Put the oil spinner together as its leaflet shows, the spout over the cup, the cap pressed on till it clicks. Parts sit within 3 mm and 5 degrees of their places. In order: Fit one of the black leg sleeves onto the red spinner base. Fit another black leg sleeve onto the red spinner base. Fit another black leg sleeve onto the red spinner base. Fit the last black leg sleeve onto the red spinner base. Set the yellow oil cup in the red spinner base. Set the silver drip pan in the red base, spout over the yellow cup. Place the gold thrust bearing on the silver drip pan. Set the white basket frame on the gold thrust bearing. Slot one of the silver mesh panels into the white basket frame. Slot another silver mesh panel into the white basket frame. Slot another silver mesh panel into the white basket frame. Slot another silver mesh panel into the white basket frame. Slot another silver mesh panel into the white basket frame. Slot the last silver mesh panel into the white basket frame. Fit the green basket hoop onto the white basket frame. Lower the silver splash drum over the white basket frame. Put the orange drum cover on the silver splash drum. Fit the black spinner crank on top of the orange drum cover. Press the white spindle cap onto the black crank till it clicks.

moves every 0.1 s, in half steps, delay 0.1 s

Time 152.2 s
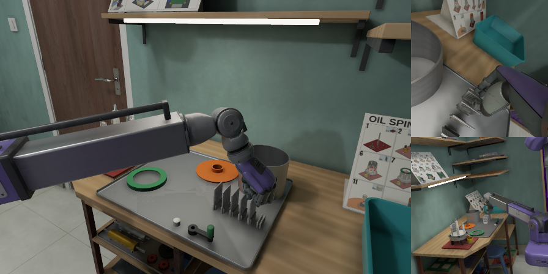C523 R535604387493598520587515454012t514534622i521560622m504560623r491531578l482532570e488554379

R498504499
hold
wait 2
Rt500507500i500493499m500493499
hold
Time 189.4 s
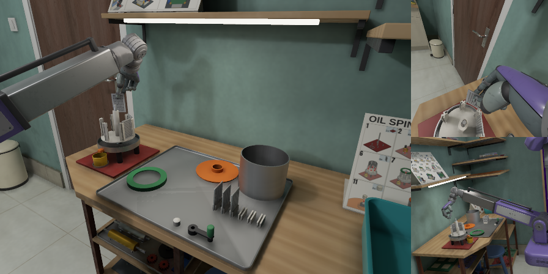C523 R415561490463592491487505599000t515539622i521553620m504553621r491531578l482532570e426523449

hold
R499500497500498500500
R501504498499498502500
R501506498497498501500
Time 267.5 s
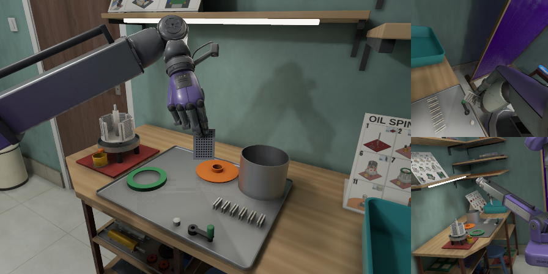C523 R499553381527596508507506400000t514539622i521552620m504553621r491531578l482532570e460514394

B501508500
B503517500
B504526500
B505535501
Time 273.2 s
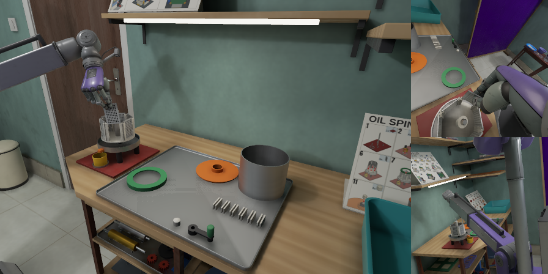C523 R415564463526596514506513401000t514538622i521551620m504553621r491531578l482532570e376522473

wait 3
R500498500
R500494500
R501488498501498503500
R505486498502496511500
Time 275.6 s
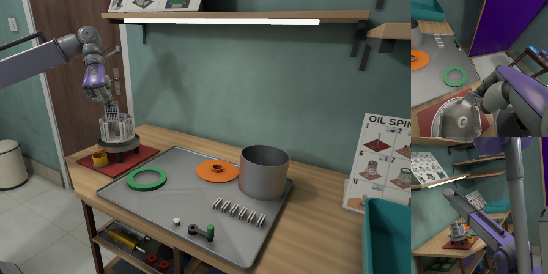C523 R416562463522596516510514402000t514538622i521551620m504553621r491531578l482532570e378520472

R498506499
R498506499
R498506499
hold
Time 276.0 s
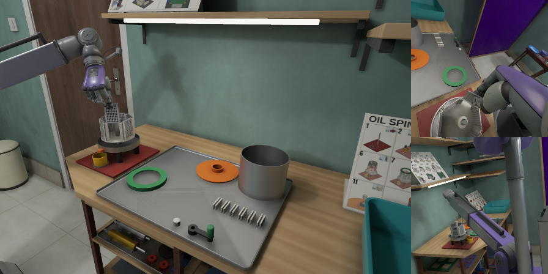C523 R416564463522596516509514401000t514538622i521551620m504553620r491531578l482532570e378521472

R500504500
hold
R498498499
hold
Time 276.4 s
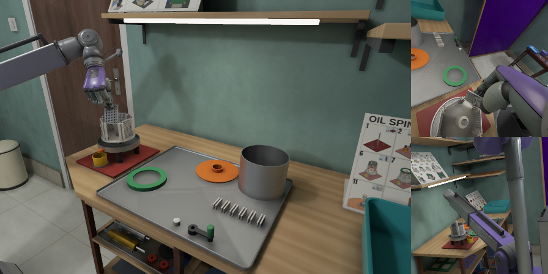C523 R416564463522596516509514402000t515538622i521552620m504552620r491531578l482532570e378521472

hold
hold
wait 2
R500494500
R498488499501500496500
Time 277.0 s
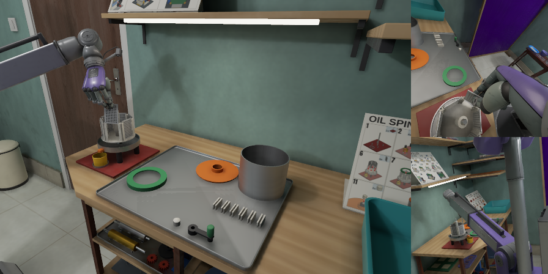C523 R416563463522596516510514402000t515538622i521552620m504553620r491531578l482532570e378521472

R494486498501502490500
R491490497502504484500
R491494497500504487500
hold
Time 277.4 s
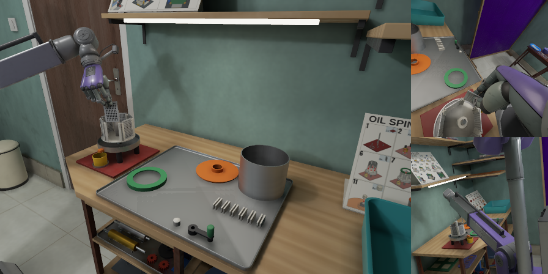C523 R415562463530594517509514401000t514538622i521552620m504553620r491531578l482532570e373521472

R498498499
hold
hold
R500498500501502503500
R500498500502504505500
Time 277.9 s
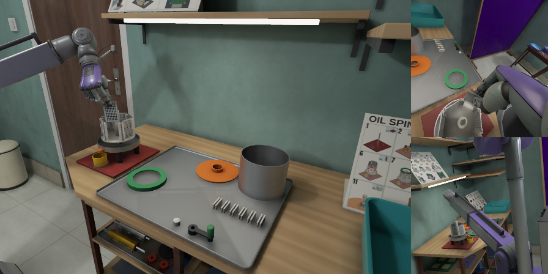C523 R415562463530594516509514401000t514538622i521552620m504553620r491531578l482532570e374521472

R503500499502504507500
R501500498500504506500
R500498500501502504500
hold
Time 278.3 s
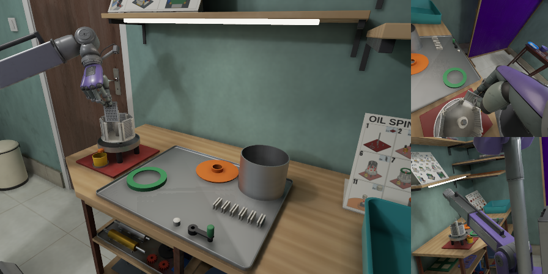C523 R416562463526595516505515401000t514538622i521552620m504553620r491531578l482532570e376520472

hold
hold
R498500499
R498504499500498500500
R498506499
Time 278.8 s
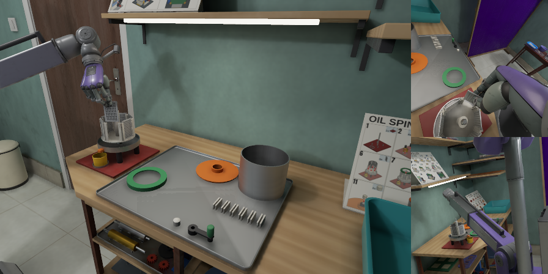C523 R416562463526595517505516401000t514538622i521552620m504553620r491531578l482532570e376520472

R499506497
R499506497
R498506499
R500504500
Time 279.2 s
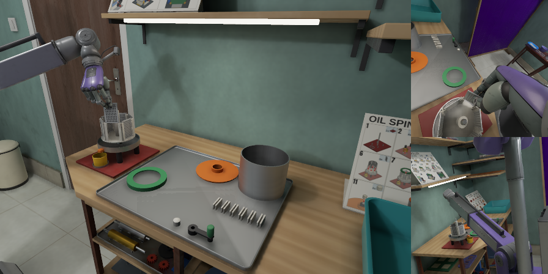C523 R416564463526595517506516401000t514538622i521552620m504553620r491531578l482532570e376522472

R500502500
hold
R498500499
hold
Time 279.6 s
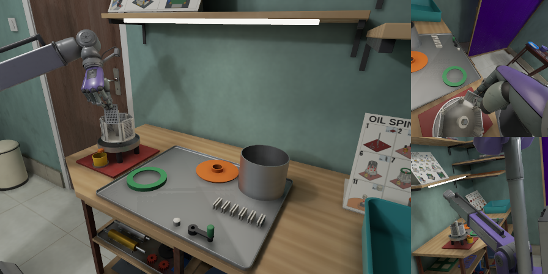C523 R416565463526595517506516401000t514538622i521552620m504553620r491531578l482532570e376522472

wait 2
R498504499
R499512497
R496528499500502500500
R496540499500504500500
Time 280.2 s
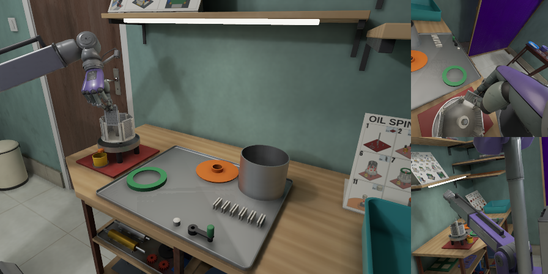C523 R415568463526595517505516401000t514538622i521552620m504553620r491531578l482532570e376525472

R496550501500506500500
R496552499500506500500
R496548499500506500500
R496540499
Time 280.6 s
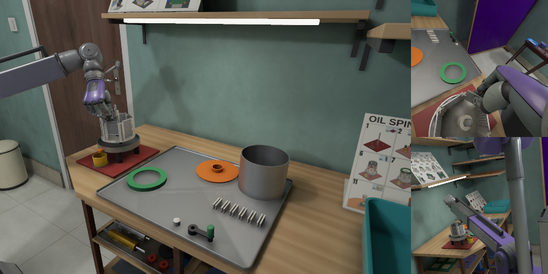C523 R415579463526595515501516401000t514538622i521552620m504553620r491531578l482532570e376534473

R496524499500502500500
R498512499
hold
hold
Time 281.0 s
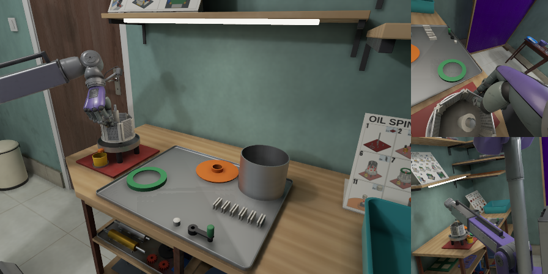C523 R415581463527595515501516401000t515538622i521552620m504553620r491531578l482532570e376537473

R498500499
Rt499493499i500505501m500507501
Rt499487499i500509502m500509501
Rt498483498i500512502m500509500
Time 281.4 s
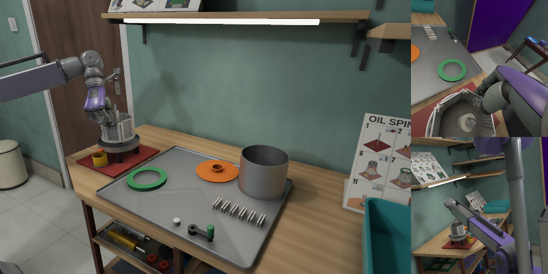C523 R415581463526595515501516401014t514530621i521558622m504560621r491531578l482532570e376537473

Rt499495500i500505501m500504501
Rt500504501i500499500m500500502
Rt501508501i500495499
Rt501507501i500499500m500498501
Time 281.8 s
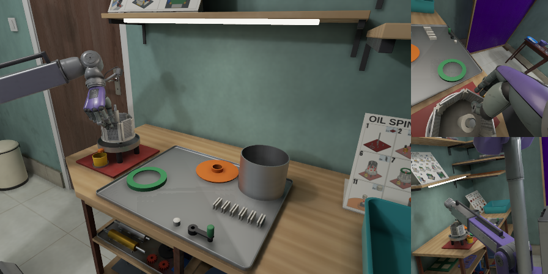C523 R415581463526595515501516401016t513530622i521559622m504561623r491531578l482532570e376537473

hold
Rt500502500
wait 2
R498494499
R500488500
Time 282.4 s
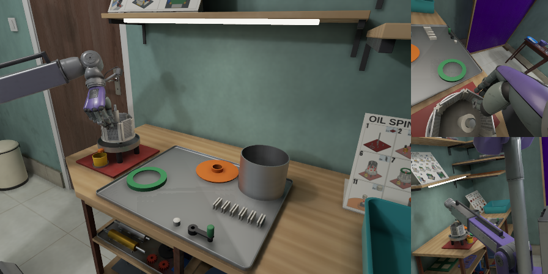C523 R415581463526595515501516401011t514534622i521560622m504560623r491531578l482532570e376537473

R500474500
R499464497
R499464497
R499472497
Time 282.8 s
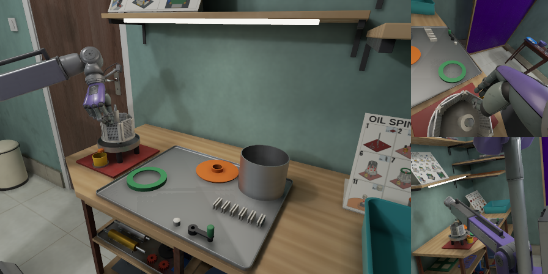C523 R415575463526595515501516401011t514534622i521560622m504560623r491531578l482532570e376532473

R500482500
hold
hold
R498500499
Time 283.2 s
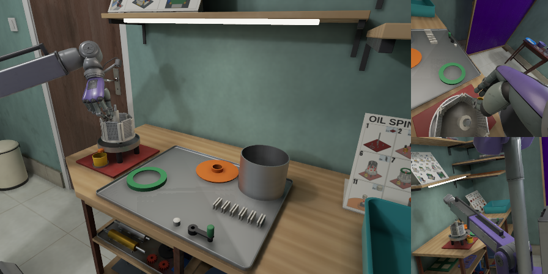C523 R415573463526595515501516401011t514534622i521560622m504560623r491531578l482532570e376530473

hold
hold
R498490499t501498500i503503501m502503500
R498478499t501495500i503506501m502506500
R499460497t501492500i502509501m501509500
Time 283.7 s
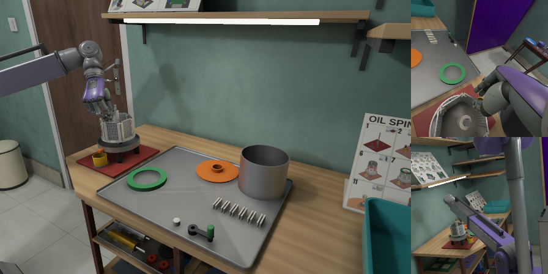C523 R415571463526595515501516401019t515531622i524565623m506565623r491531578l482532570e376529473

R499446497t500493500i500507500m500507500
R501440498t500495500i500504500
R500446500m500502500
R500460500
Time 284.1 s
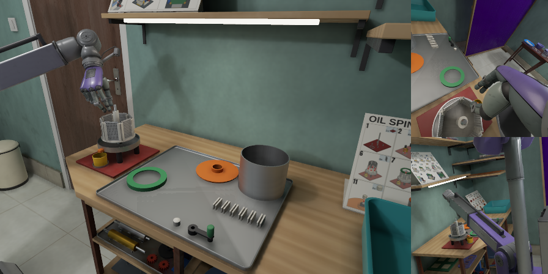C523 R415560463526595515501516401030t515525622i524570623m506570623r491531578l482532570e377519473

R498476499
hold
hold
hold
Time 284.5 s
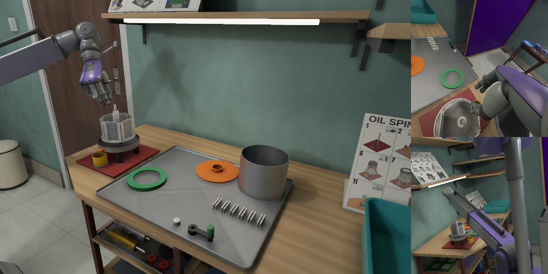C523 R415559463526595515501516401031t515525622i524570623m506571623r491531578l482532570e377517473

hold
B500494500
B499484500
B498473500
B497463500
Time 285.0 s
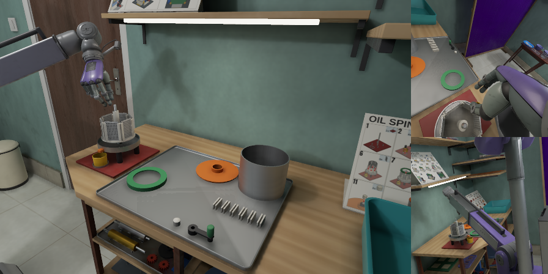C523 R421558458527595515501515401031t515525622i524570623m506571623r491531578l482532570e381517469

B496453500
B496444500
B495438500
B495433500
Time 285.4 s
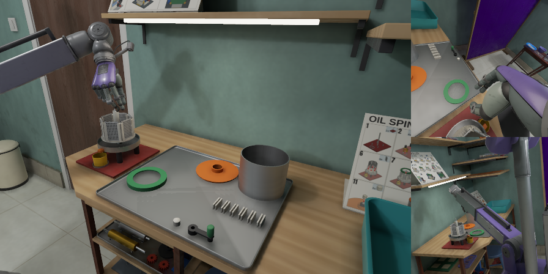C523 R436559445527595515501515401031t515525622i524570623m506571623r491531578l482532570e398517455

B495430500
B495431499
B494431499
B495435500
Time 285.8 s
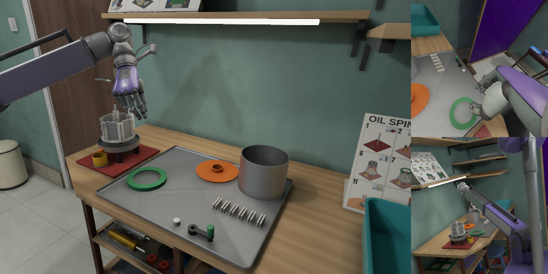C523 R461559424526595515501516401031t515525622i524570623m506571623r491531578l482532570e420517437

B496441500
B496448500
B496457500
B498468500
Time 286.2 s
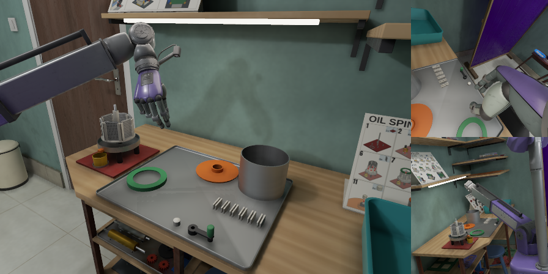C523 R477559411526595515501516401031t515525622i524570623m506571623r491531578l482532570e437517423

B499479500
B499490500
hold
hold
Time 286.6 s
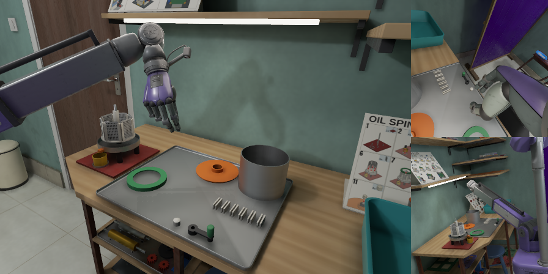C523 R480558409526595515501516401031t515525622i524570623m506571623r491531578l482532570e441517419

hold
hold
hold
R496492501500498500500
R492486504499494502500
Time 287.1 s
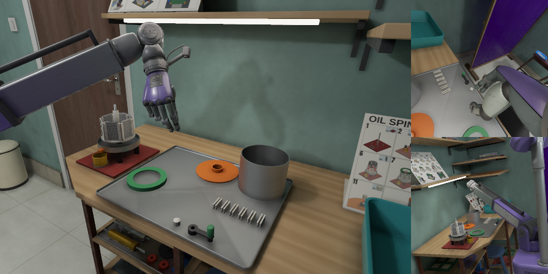C523 R480559409526595515501516401031t515525622i524570623m506571623r491531578l482532570e441517419

R484488509497484503500
R474500514494474504500
R465520520494466504500
R462536525494462506500
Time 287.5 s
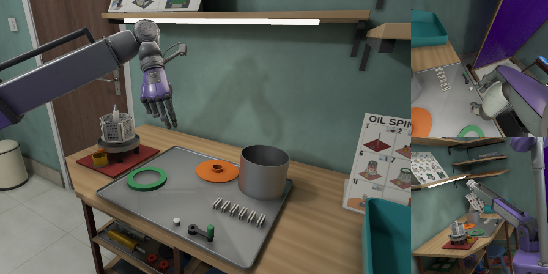C523 R476558411522596516513513402031t515525622i524570623m506571623r491531578l482532570e436517420

R459548526492460506500
R459552526490458505500
R457552525490458505500
R456552527490460505500
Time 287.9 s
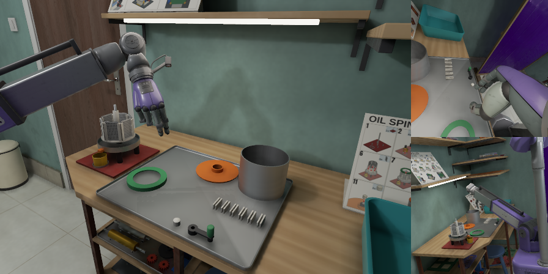C523 R468567416514598515539508408031t515525622i524570623m506571623r491531578l482532570e424527422

R457552525490460503500
R456552527490460503500
R456550527490460503500
R458548528491460501500
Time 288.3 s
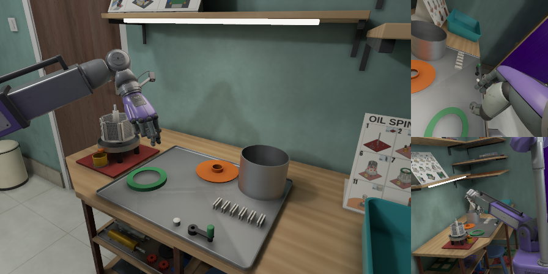C523 R458579422508599510565503424031t515525622i524570623m506571623r491531578l482532570e413537423

R456548529489460500500
R456548527489460500500
R456544527490460499500
R457544525492460499500
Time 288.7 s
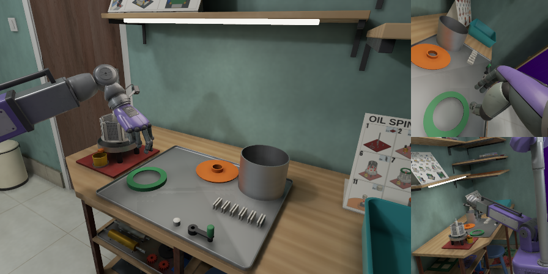C523 R450589428506600504583497445031t515525622i524570623m506571623r491531578l482532570e402546424

R459540526492460497500
R460542524492458497500
R462544523492460497500
R463548521494462498500
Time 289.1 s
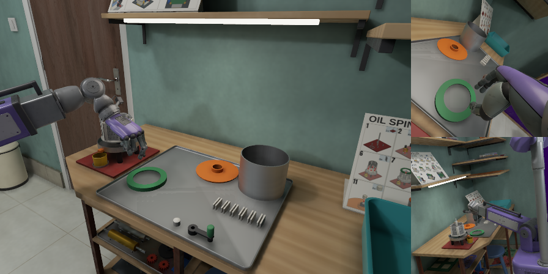C523 R443596432507600500594494467031t515525622i524570623m506571623r491531578l482532570e391555422

R471552517497470497500
R476550513497476497500
R487540508498486499500
R495526502500492500500
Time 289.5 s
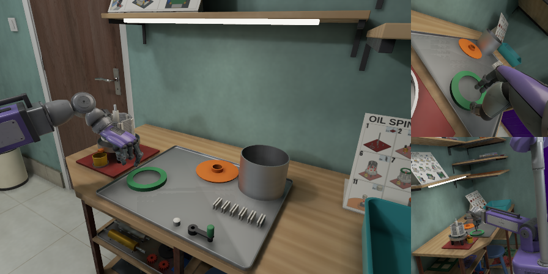C523 R437607436509600498599491488031t515525622i524570623m506571623r491531578l482532570e386563421

hold
hold
R498500499
R498500499
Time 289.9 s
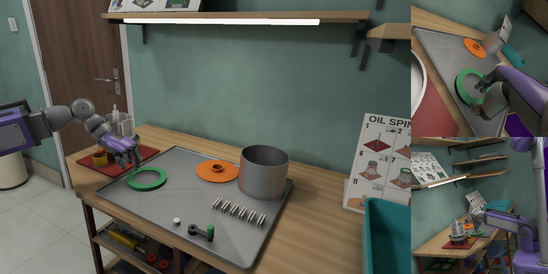C523 R437609436509600499599491489031t515525622i524570623m506571623r491531578l482532570e385565420

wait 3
R503498499
hold
R501500498
hold
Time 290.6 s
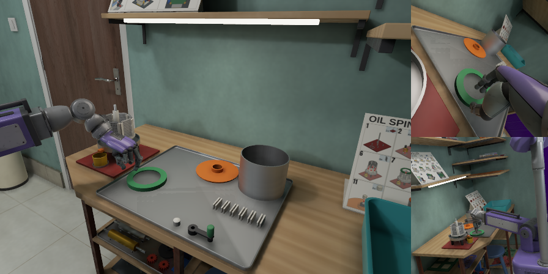C523 R437609436509600499599491489031t515525622i524570623m506571623r491531578l482532570e386565420

hold
hold
R500504500
R500512500
R500524500
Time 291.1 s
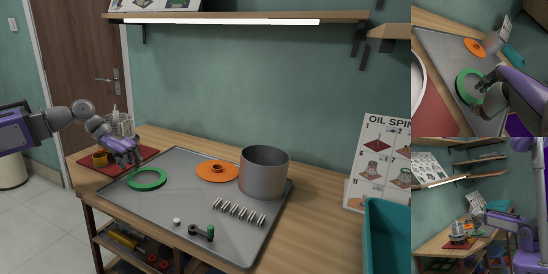C523 R437611436509600499599491489031t515525622i524570623m506571623r491531578l482532570e386566420

R498532499
R498530499
R498526499
R501518498
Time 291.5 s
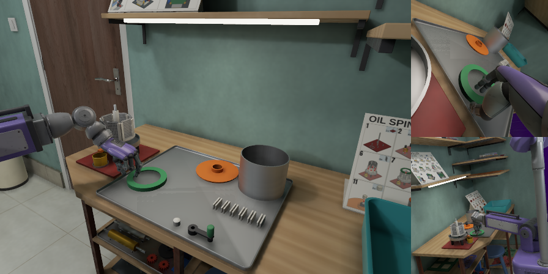C523 R437616436509600499599491489030t515525622i524570623m506571623r491531578l482532570e385570420

R501510498
R500506500
hold
Rt501497501
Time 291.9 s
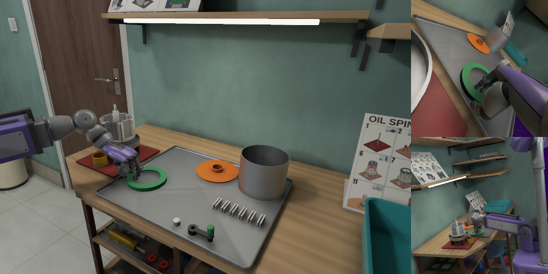C523 R437618436509600499599491489029t514527622i524570623m506571623r491531578l482532570e385572420

hold
Rt502496501
Rt501502501i500493500m500496500
Rt501504501i500492500m500494500
Rt501504500i500492499m500494500
Rt501505500i500494499m500494500
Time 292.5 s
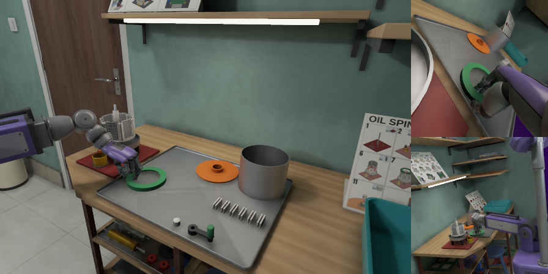C523 R437618436509600499599491489020t514529622i524564623m506565623r491531578l482532570e385572420

R501500498t501501500i500499500m500494500
Rt501502499m500499499
Rt501508497i499497499m500497498r500500498l501500499
Rt501514495i499493498m500494497r500499496l502499497
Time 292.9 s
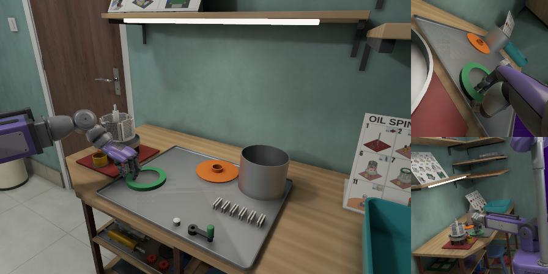C523 R437618436509600499599491489018t515530622i524563623m506563623r491531578l482532570e385572420

Rt502516495i499492498m500492497r500499496l502499496
Rr500499496l502499496
R500496500r500499496l502499496
R500492500r500499496l501499496
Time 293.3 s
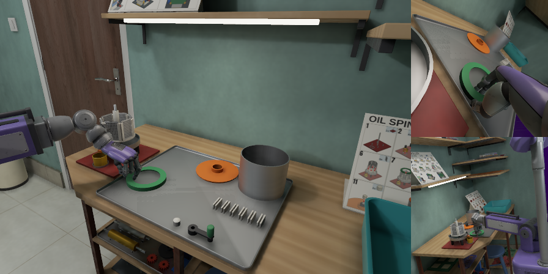C523 R437617436509600499599491489017t515531622i524563623m507563623r492530573l484530564e385572420

R501482498r500499496l501499496
R501470498r500499496l501500497
R501462498t501515495r500499496
R500466500r500499496l500501498
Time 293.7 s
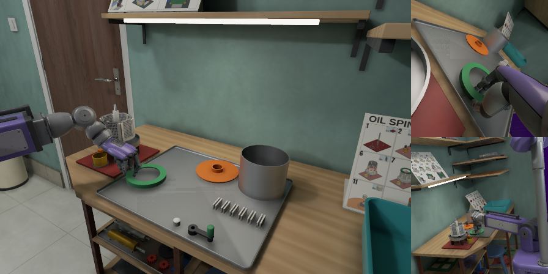C523 R437613436509600499599491489017t515531622i524562623m507563623r492529569l484530560e385568420

R500478500
Rr500500496l500501499
hold
Rr500500497l500501499
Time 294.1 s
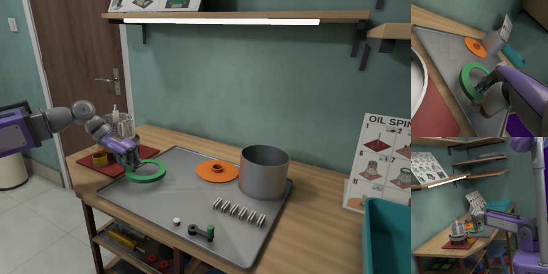C523 R437610436509600499599491489017t514531622i524562623m507563623r492528565l483531557e386566420

R499498497
hold
Rt502515495r500501498
R500494500
R499486502
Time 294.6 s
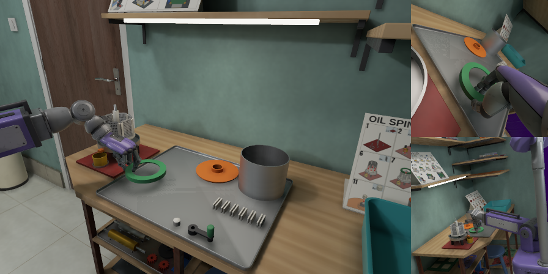C523 R437610436509600499599491489017t514531622i524562623m507563623r492529564l483531557e385565420

R496468505
R490446509500498500500
R483424517500494500500
R476410525500492500500
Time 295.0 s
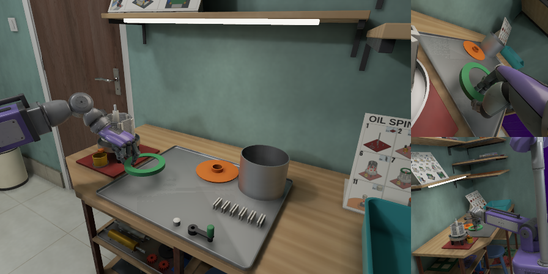C523 R435600438509600499599491490017t514531622i524562623m507563623r492529564l483531557e384558421

R471402534500490500500
R466398541500488500500
R463400544500486500500
R462402546500486500500
